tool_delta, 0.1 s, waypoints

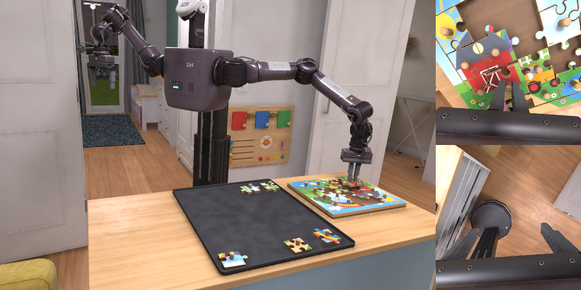R -479 162 1382, 0 100 0, -84 0 55, 110. L 584 482 1251, 0 100 0, -99 0 12, 11. Base. Camera 547, 1 28 96, 100 -5 0

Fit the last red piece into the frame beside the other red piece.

R500501500500500500500 L500500503500500499489 B500500500
